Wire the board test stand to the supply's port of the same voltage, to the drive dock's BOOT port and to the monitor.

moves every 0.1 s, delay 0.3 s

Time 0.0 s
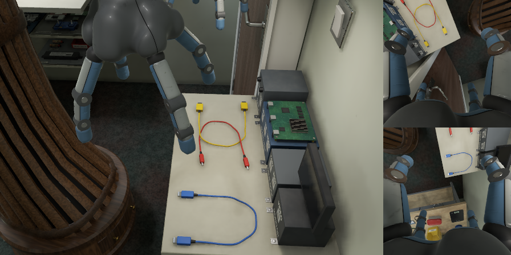C544 R480583352510600500552495415195t500390679i609500679m500609679r391500679e376502315 L508600472500599488403497475195t500610679i610500679m500390679r390500679e446545563

R499500501 L499500501
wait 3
Re503502499 Le504502499
hold
Re503503499 Le505504499
R499499501e504504499 Le506505499
Re504505498 Le506506500
Re504504498 Le506506500
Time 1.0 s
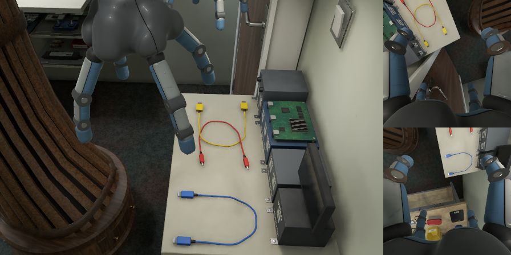C544 R480583352510600501552495415195t500390679i609500679m500609679r391500679e376502314 L507600472500599488403497475195t500610679i610500679m500390679r390500679e446546563

Re504505498 Le507507499
Re504505498 L499500501e507507499
Re504506498 Le507508499
Re504507498 Le508509499
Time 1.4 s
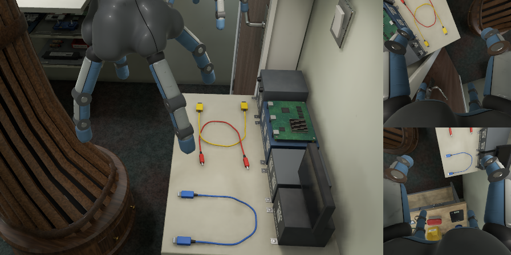C544 R480583352510600500552495415195t500390679i609500679m500609679r391500679e376504313 L508600472500599488403497475195t500610679i610500679m500390679r390500679e447549564

Re504507498 Le509509499
Re504507498 Le509509499
Re505508498 Le509510499
Re505508498 Le510511499
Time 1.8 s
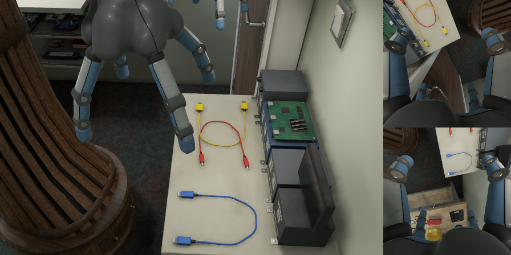C544 R480583352510600500552495415195t500390679i609500679m500609679r391500679e376507312 L508600472500599488403497475195t500610679i610500679m500390679r390500679e449553564

Re505508497 Le510512499
Re505509497 Le511512499
R499500501e505510498 Le511512499
Re505509498 Le511512498
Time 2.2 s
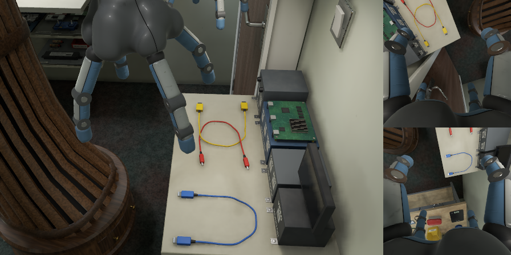C544 R480583352510600500552495415195t500390679i609500679m500609679r391500679e376511311 L508600472500599488403497474195t500610679i610500679m500390679r390500679e452558564

Re505509498 Le511512498
Re505509498 Le512511498
Re505509498 Le512511498
Re505509498 Le511512498
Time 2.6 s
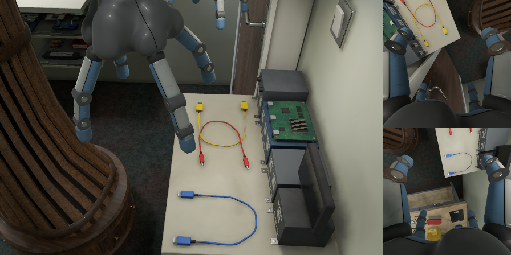C544 R480583352510600500552495415195t500390679i609500679m500609679r391500679e377516310 L508600472500599488403497475195t500610679i610500679m500390679r390500679e455565564

Re506510498 Le512511497
Re506510499 Le512511497
Re506509499 Le512511497
Re506509499 Le512510497
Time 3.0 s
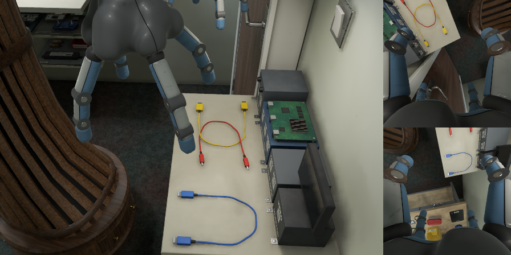C544 R480583352510600500552495415195t500390679i609500679m500609679r391500679e378520308 L508600472500599488403497475195t500610679i610500679m500390679r390500679e459570564

Re506509499 L499500501e512509497
Re506508499 Le513507499
Re506508499 Le515503502
Re506508499 Le516501504
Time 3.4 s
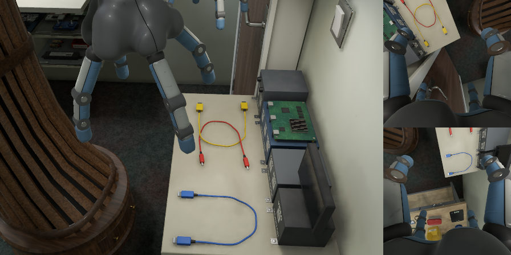C544 R480583352510600500552495415195t500390679i609500679m500609679r391500679e379525307 L508600472500599488403497474195t500610679i610500679m500390679r390500679e463576563

Re506508499 Le515501503
Re506508500 Le514501503
Re506508500 Le514501503
Re506509500 Le514501502
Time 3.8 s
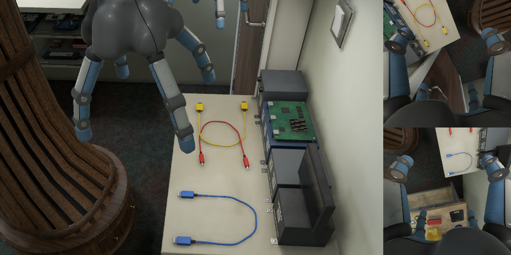C544 R480583352510600500552495415195t500390679i609500679m500609679r391500679e380529307 L508599472500599488403497474195t500610679i610500679m500390679r390500679e469579564

Re506509500 Le513501502
Re506508500 Le512501502
Re506507500 Le512501501
Re506507500 Le512501501
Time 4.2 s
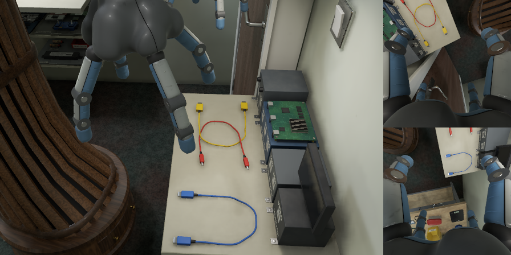C544 R480583353510600500552495415195t500390679i609500679m500609679r391500679e381533306 L508599472500599488403497474195t500610679i610500679m500390679r390500679e474580566

Re506508501 L499501501e512501501
Re506509501 Le511502501
Re506508501 Le511502500
Re506508501 Le511502500
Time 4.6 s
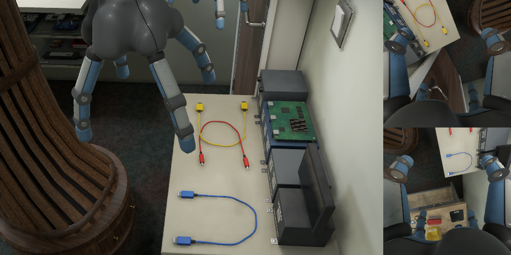C544 R480583352510600500552495415195t500390679i609500679m500609679r391500679e382536306 L508599472500599488403497475195t500610679i610500679m500390679r390500679e479581567

Re506509501 Le510502499
Re506508501 Le509502499
Re506507501 Le508501499
R499501501e505506502 Le507501499
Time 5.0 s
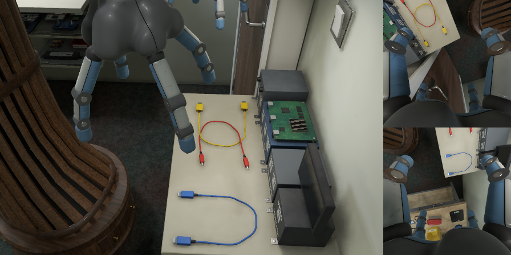C544 R480583352510600500552495415195t500390679i609500679m500609679r391500679e383540306 L508600472500599488403497475195t500610679i610500679m500390679r390500679e483582567

Re505505502 Le506501499
Re505506502 Le506501499
Re505505502 Le505500499
Re504504502 Le505500499
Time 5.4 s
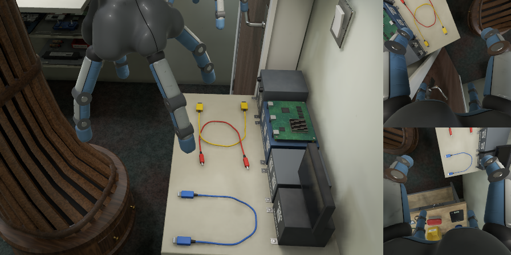C544 R480583352510600500552495415195t500390679i609500679m500609679r391500679e384544306 L508599472500599488403497475195t500610679i610500679m500390679r390500679e487583567

Re504504502 Le504500499
Re504504502 L499502500e504501499
R499501501
R499502501e504503501 Le502501499
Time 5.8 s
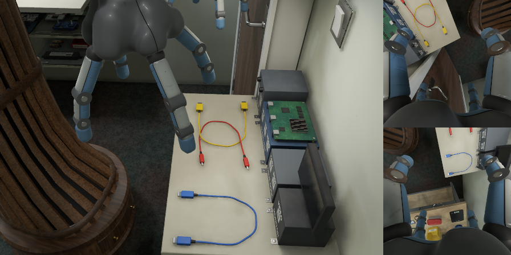C544 R480583352510600500552495415195t500390679i609500679m500609679r391500679e385546306 L508599472500599488403497475195t500610679i610500679m500390679r390500679e489584568

Re504503501 Le502500499
Re504503501 Le502500499
Re503501501 L499501501e502500499
hold
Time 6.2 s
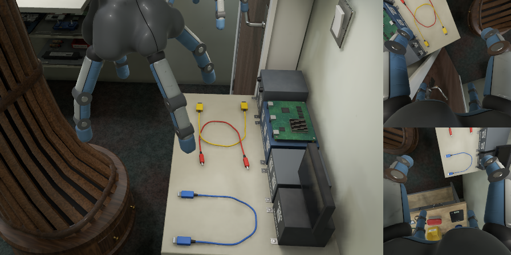C544 R480583352510600501552495415195t500390679i609500679m500609679r391500679e385547306 L508600472500599488403497475195t500610679i610500679m500390679r390500679e490584568

hold
hold
hold
Ri501500500r499500500
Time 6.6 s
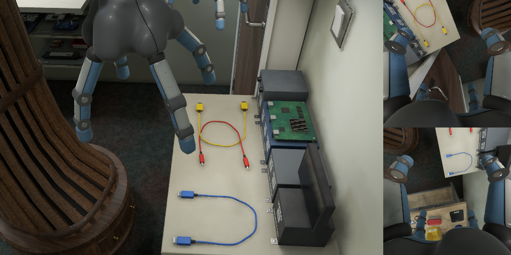C544 R480583352510600500552495415195t500390679i609500679m500609679r391500679e385548306 L508600472500599488403497475195t500610679i610500679m500390679r390500679e490584568

Ri508500497r492500497
Ri521500490r479500490
Ri524500487r476500487
Ri522500487r478500487
Ri516500489r484500489
Ri511500491r489500491
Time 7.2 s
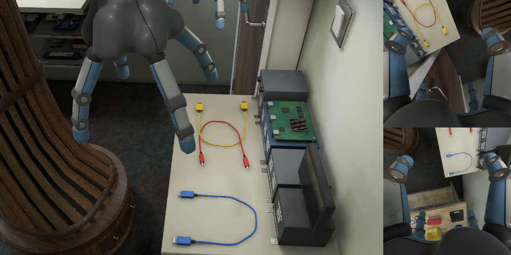C544 R480583352510600500552495415195t500390679i619500675m500609679r381500675e385548306 L508600472500599488403497475195t500610679i610500679m500390679r390500679e490584568

hold
hold
R501502505499498500500t500504500m500496500e505495502 L503508500500498498500t500496500i496500500m500504500r504500500e501491504
R503505510498495500500t500509500m500491500e507490503 L507516499501496497500t500490500i490500500m500510500r510500500e500485511
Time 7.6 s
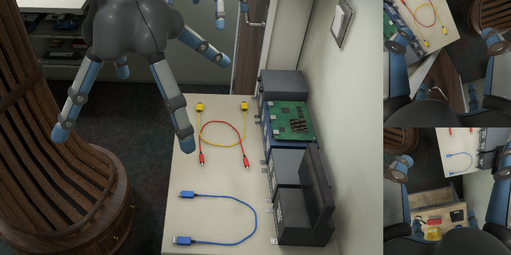C544 R480583352510600500552495415195t500390679i643500660m500609679r357500660e385548306 L508600472500599488403497475195t500610679i610500679m500390679r390500679e490584568

R505507516498492500500t500512500m500489500e509484504 L511525500502495495500t500488500i488500500m500512500r512500500e499482514
R506509520497490500500t500510500m500489500e510478506 L514532500502494494500t500491500i489500500m500511500r511500500e497498507
R507509522497490499500t500507500m500489500e511477507 L515536500502493493500t500494500i489500500m500511500r511500500
R508509521497490499500t500505500m500489500e514488507 L515537499502493492500t500495500i489500500m500511500r511500500
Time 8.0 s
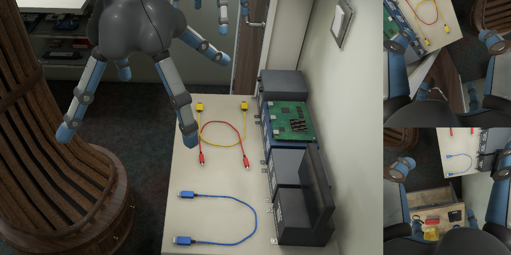C544 R481585355510600499557494418185t500398679i643500661m500602679r357500660e386546307 L510605471503599490404500471184t500602679i602500679m500398679r398500679e490581570

R507510521497489499500t500505500m500489500e517499507 L513537499502493491500t500494500i489500500m500511500r511500500
R507511521498489499500t500506500m500489500e518504507 L512537499502493491500t500493500i489500500m500511500r511500500
R507510521498490499500t500507500m500489500e517503507 L511537499502493490500t500492500i489500500m500511500r511500500
R507510520497490499500t500508500m500489500 L510537498502494489500t500492500i489500500m500511500r511500500
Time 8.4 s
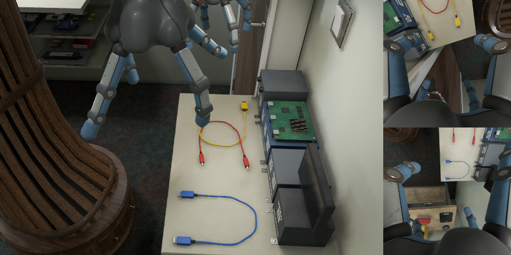C544 R485589364510599496569490429160t500408679i643500661m500588679r357500661e391538310 L518620471515599494409511461160t500593679i588500679m500412679r412500679e489583572

R507510520497489498500t500508500m500489500 L507538498503494488500t500491500i488500500m500512500r512500500
R507510520497489498500t500508500m500489500 L506538497503494488500t500491500i488500500m500512500r512500500e497516493
R506511520497490499500t500508500m500488500 L503536496502495487500t500491500i488500500m500512500r512500500e497514493
R506511520498490499500t500508500m500488500 L501533495502496487500t500491500i488500500m500512500r512500500e498514492
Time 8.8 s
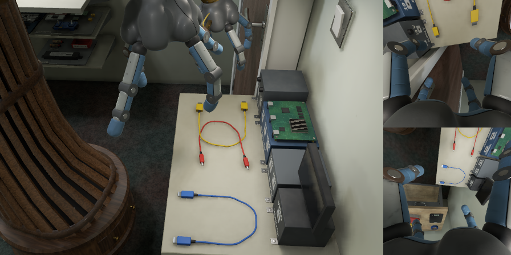C544 R489593373512599493580486442138t500417679i643500661m500575679r357500661e398538313 L524637470530596500416526453137t500582679i574500679m500426679r426500679e487590571

R507511521498489498500t500508500m500488500 L498530493502497487500t500490500i488500500m500512500r512500500e499514489
R507511520497490497500t500510500m500494500 L496527492502497486500t500488500i495500500m500505500r505500500e499514487
R506511520497490498500t500512500m500494500 L493523491501497486500t500488500i494500500m500506500r506500500e499513486
R506512520498489498500t500512500m500495500 L490520489500498486500t500488500e500512484
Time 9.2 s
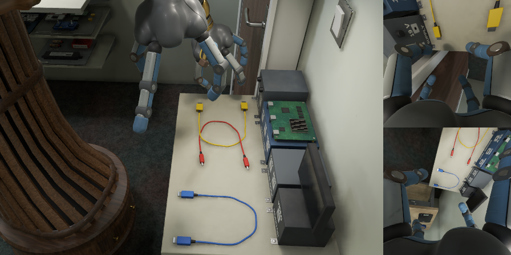C544 R492598382516598492588482456113t500428679i643500661m500560679r357500661e405540316 L526652468547588506426543448110t500570679i559500679m500441679r441500679e485597568

R507512520498489498500t500512500 L488517487500499486500t500497499i491500498m500509498r509500498
R507512519498490498500t500510497i502500498m500483495r498500498 L486516486500500486500t500490497i473500491m500527491r526500491
R507512519498490497500t500502500i503500497m500499500r497500497 L484514484500500486500t500509504i501500500m500499500r499500500
R507513519498489497500t500501500i505500496r495500496 L480513483500500485500t500516507e502512473
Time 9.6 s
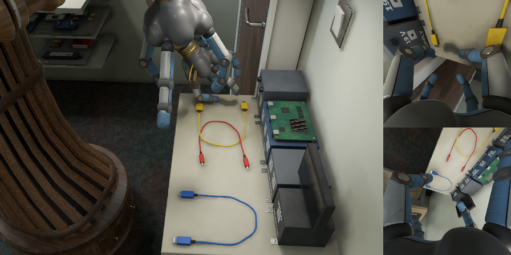C544 R496603391520597490593478472091t500442679i643500661m500553679r357500661e412542320 L523660464564577509439557446078t500546676i552500679m500448679r448500679e485603562

R507513518498489497500t500500501e512514508 L476511481500501484500t500527509e503511469
R507513518499490497500i503500497r497500497 L473510479501501484500t500532508e503512464
R507513518499490498500 L473509479501501483500t500535507e502513460
R508512517498490498500 L472507479501501483500t500537506e494522464
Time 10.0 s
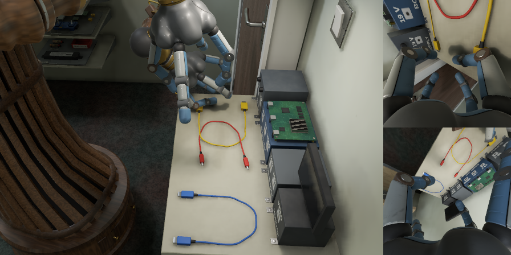C544 R500608399525596490596474489082t500448679i644500659m500549679r356500659e418545323 L517660458577563506451566443060t500531674i549500678m500451678r451500678e485607555

R506510515499492497500 L474505482502501486500t500539505e477541476
R503507512500493497500 L477503486502501489500t500541505e467548487
R502506511499494498500 L480499490501501490500t500532503e468542492
R503507512499494498500 L477496489500501490500t500530502e469536491
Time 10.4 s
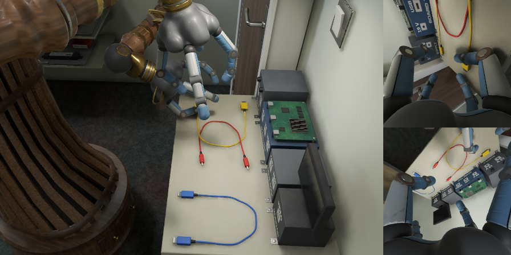C544 R504614407529595492596471504082t500449679i646500658m500551679r354500658e423549327 L507658449588547502464571440070t500539675i551500679m500449679r449500679e484613545

R505511515499492498500 L473491486499502489500t500524502e468534488
R506513517499490497500 L469487484498502488500t500517501e468532487
R506513518499489497500 L468484484497502488500t500506501e471527486
R506513518499489497500 L468481486496502488500t500495500e474521486
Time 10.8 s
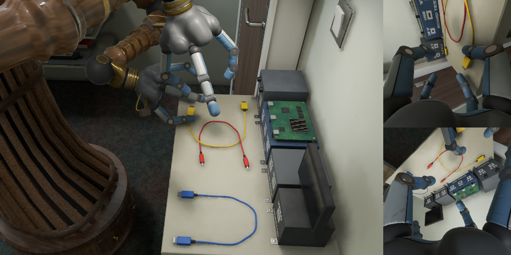C544 R506617412533594494594468514082t500449679i646500657m500551679r354500657e425551329 L498655444594534501473574439097t500565680i552500679m500448679r448500679e469632541

R506513518499490497500 L469479488496502489500t500480499e476518487
R506513519500490496500 L469479489495501489500t500478498e473519488
R506514518500489496500 L470479490495501489500t500484498e468520490
R505513516500491497500 L473481492496501491500t500493499e469518493
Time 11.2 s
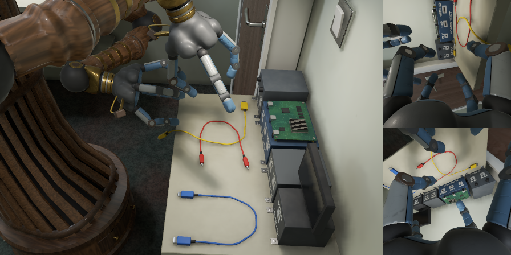C544 R509623420538593498589465530082t500449679i646500657m500551679r354500657e429554332 L485646437598519497484574435104t500572681i552500679m500448679r448500679e456644536

R503508511500494498500 L483487496497501494500e477512497
R501504505 L492495499t500499500e487507500
L497499500t500499500
L499501500500500499500
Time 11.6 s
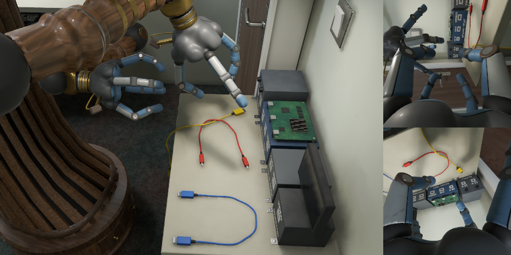C544 R512628428542591503582461543082t500449679i646500657m500551679r354500657e431558335 L473637433600506494492571430084t500553679i552500679m500448679r448500679e443653531

hold
hold
hold
hold
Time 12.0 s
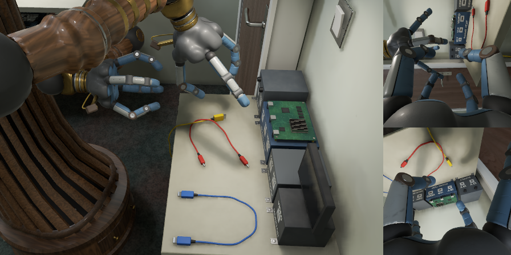C544 R513628428542591504581461544082t500449679i646500657m500551679r354500657e432559335 L472636433600504494493571430083t500551679i552500679m500448679r448500679e439655531

R498501502 L499501502
hold
hold
hold
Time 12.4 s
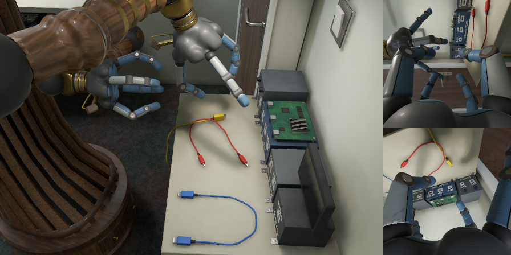C544 R513628428542591504581461544082t500449679i646500657m500551679r354500657e432559335 L472636433600503494493571430083t500551679i552500679m500448679r448500679e440655531

hold
hold
hold
hold
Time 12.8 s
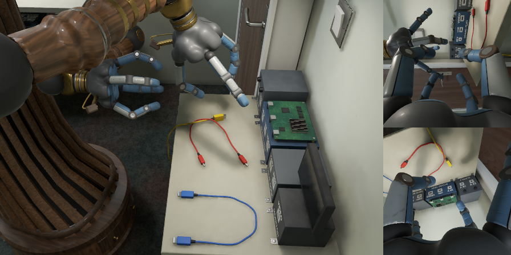C544 R512628428542591504581461544082t500449679i646500657m500551679r354500657e432559335 L472636433600503494493571430083t500551679i552500679m500448679r448500679e440655532

hold
hold
hold
hold
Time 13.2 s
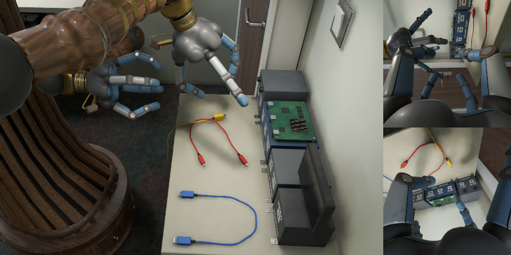C544 R512628428542591504581461544082t500449679i646500657m500551679r354500657e432559335 L472636433600503494493571430083t500551679i552500679m500448679r448500679e440655532

hold
hold
hold
hold
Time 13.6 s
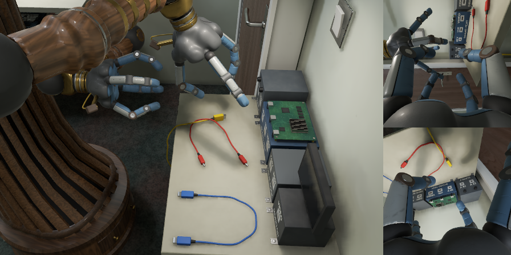C544 R512628428542591504581461544082t500449679i646500657m500551679r354500657e432559335 L472636433600503494493571430083t500551679i552500679m500448679r448500679e440655532

hold
hold
hold
hold
